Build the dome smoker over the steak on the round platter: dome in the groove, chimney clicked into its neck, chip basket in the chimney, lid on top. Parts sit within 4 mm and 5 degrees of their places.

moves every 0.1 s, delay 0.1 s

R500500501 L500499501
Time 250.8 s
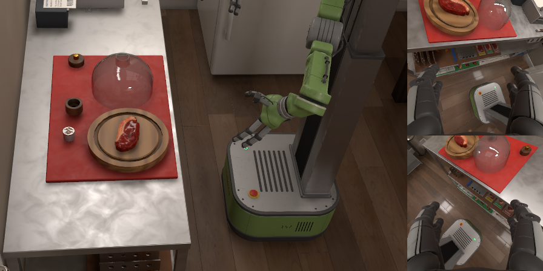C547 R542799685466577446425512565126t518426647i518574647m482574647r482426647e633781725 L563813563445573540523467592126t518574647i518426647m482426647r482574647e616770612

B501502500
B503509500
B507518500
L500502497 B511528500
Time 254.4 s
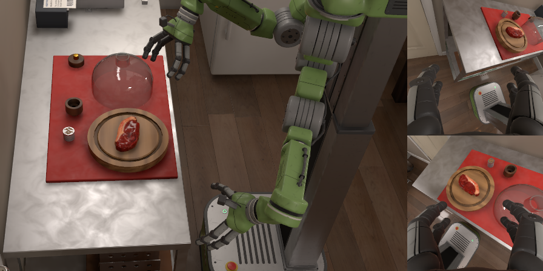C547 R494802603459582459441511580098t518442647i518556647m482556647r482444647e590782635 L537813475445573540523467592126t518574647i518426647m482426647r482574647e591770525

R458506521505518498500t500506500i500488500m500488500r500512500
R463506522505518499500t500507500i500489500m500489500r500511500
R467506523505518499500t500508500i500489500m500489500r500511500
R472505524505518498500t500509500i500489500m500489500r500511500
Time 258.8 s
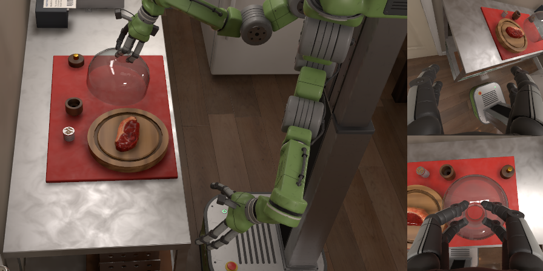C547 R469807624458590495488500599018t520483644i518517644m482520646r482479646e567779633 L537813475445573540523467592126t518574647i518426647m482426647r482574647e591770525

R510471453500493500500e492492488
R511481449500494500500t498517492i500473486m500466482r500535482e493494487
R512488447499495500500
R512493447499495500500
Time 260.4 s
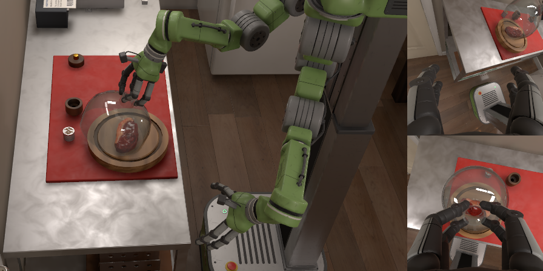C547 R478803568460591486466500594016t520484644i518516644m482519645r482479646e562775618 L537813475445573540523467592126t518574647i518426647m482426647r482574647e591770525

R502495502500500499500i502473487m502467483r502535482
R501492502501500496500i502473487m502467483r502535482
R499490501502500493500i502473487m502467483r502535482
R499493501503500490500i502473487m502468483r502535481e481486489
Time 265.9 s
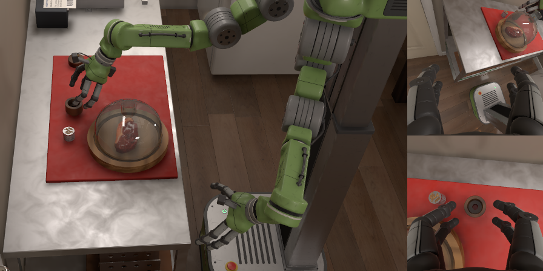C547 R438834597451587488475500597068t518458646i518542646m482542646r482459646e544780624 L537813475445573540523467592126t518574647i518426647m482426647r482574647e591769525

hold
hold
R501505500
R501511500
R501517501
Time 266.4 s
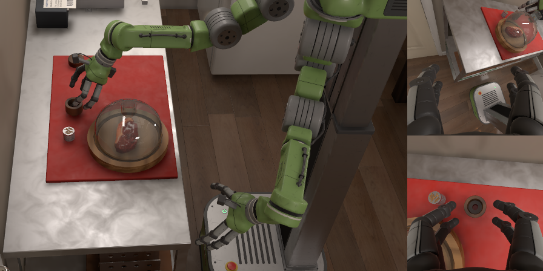C547 R438835597451586488476500597068t518458646i518542646m482542646r482459646e543780624 L537813475445573540523467592126t518574647i518426647m482426647r482574647e591770525

R501521501
R501518501
R501512501t500503500i500497500m500497500r500503500
R501507500t500509500i500491500m500491500r500509500
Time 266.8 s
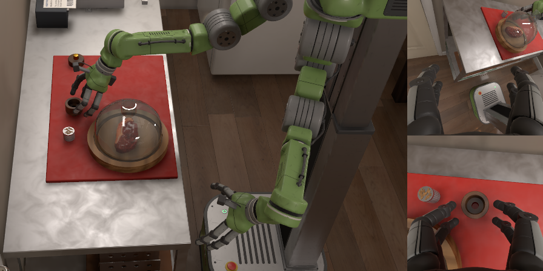C547 R438843597451586488476500597068t518458646i518542646m482542646r482459646e543781624 L537813475445573540523467592126t518574647i518426647m482426647r482574647e591770525

R501504501t500512500i500488500m500488500r500512500
Rt500512500i500488500m500488501r500512500
Rt500508500m500489500r500512500
Rt500499500i500501500m500489500r500512500
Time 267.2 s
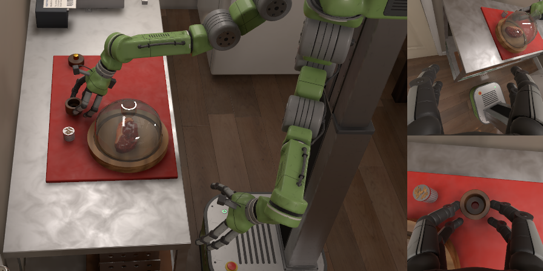C547 R438845597451586488476500597050t518468647i518534647m482529646r482471646e543781624 L537813475445573540523467592126t518574647i518426647m482426647r482574647e591770525

Rt500508498i500489498m500492498r500507498
Rt500523492i500468489m500475489r500524489
Rt500536485i500451477m500461477r500538477
R501498500t500539482i500447472m500464477r500536477
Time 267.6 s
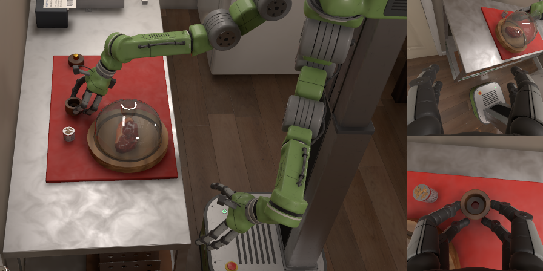C547 R438845597451586488476500597047t518469646i518533646m482508640r482492640e543781624 L537813475445573540523467592126t518574647i518426647m482426647r482574647e591770525

R501492500500499500500t500541481i500445470m500474484r500526484
R502483500
R504470499500499500500
R509460496500499500500m500474483r500526483
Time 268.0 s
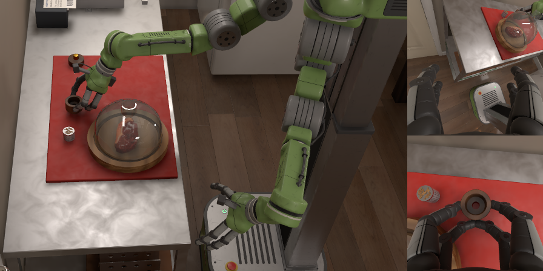C547 R438840597451586487475500597046t518471646i518533646m482505639r482495639e544780624 L537813475445573540523467592126t518574647i518426647m482426647r482574647e591770525

R516455492500498500500
R522455489
R527458485500498499500
R531462483500498499500
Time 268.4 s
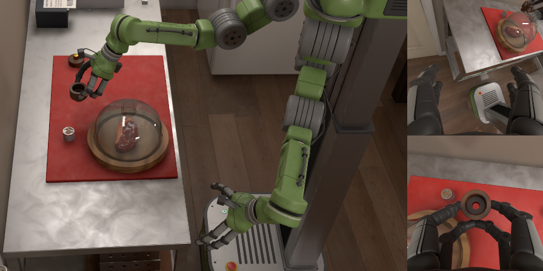C547 R445822593451586486473500596046t518471646i518533646m482505639r482495639e550779623 L537813475445573540523467592126t518574647i518426647m482426647r482574647e591770525

R535466481500498500500
R537469479
R539471479500498499500
R540473478
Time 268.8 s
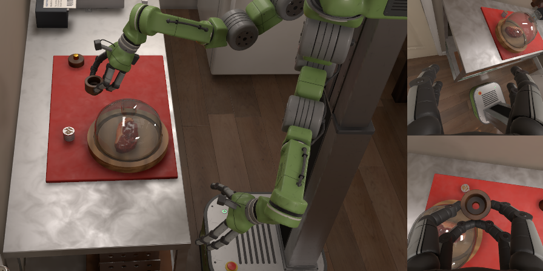C547 R460807584451586485470499595046t518471646i518533646m482505639r482495639e558778622 L537813475445573540523467592126t518574647i518426647m482426647r482574647e591770525

R540475478500498499500
R540479478
R537487480500498499500
R531497483
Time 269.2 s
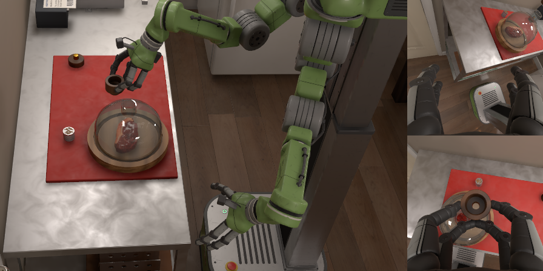C547 R476798573452586484468499595046t518471646i518533646m482505639r482495639e565777621 L537813475445573540523467592126t518574647i518426647m482426647r482574647e591770524

R520506490499498499500
R509510496
R503509500
R501505500
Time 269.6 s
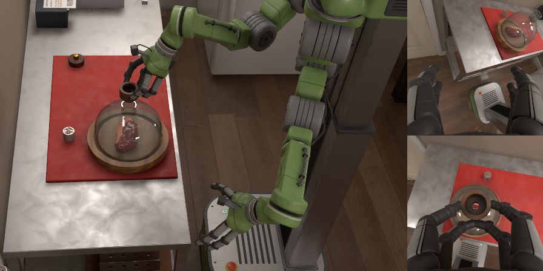C547 R483800569453587483466500594046t518471646i518533646m482505639r482495639e568778622 L537813475445573540523467592126t518574647i518426647m482426647r482574647e591770524

R501503501
hold
R502500501
hold
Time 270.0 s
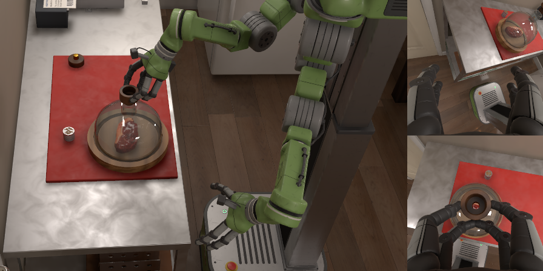C547 R482802569453587483466500594046t518471646i518533646m482505639r482495639e569778622 L537813475445573540523467592126t518574647i518426647m482426647r482574647e591770525

R501500501
hold
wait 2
R500500501
R499501500
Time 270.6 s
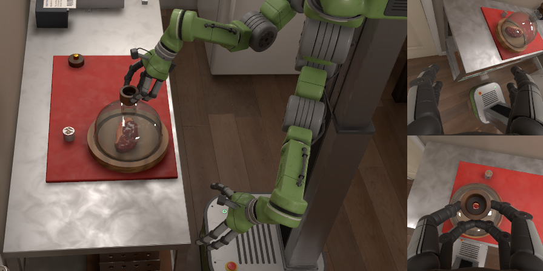C547 R482802569453587483466500594046t518471646i518533646m482505639r482495639e568778622 L537813475445573540523467592126t518574647i518426647m482426647r482574647e591770524

R500502500
R501503501
R501506502
R501509502500500501500
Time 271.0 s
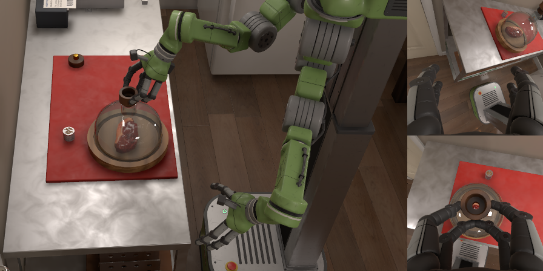C547 R482804569453587483466500594046t518471646i518533646m482505639r482495639e569779622 L537813475445573540523467592126t518574647i518426647m482426647r482574647e591770524

R501511501
R501512501
R501510501
R501513501
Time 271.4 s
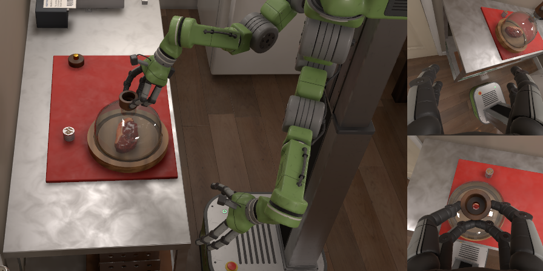C547 R482807569452586483466500594046t519471646i518533646m482505639r482495639e570780623 L538813475445573540523467592126t518574647i518426647m482426647r482574647e591770525

R501516501
R500518502
R500518502
hold
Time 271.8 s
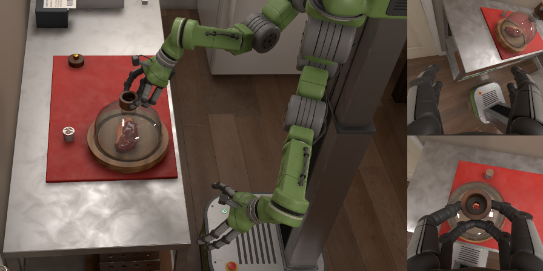C547 R482808569450585482466500594046t519471646i518533646m482505639r482495639e571781624 L538813475445573540523467592126t518574647i518426647m482426647r482574647e591770525

hold
hold
R500508502
R500501502
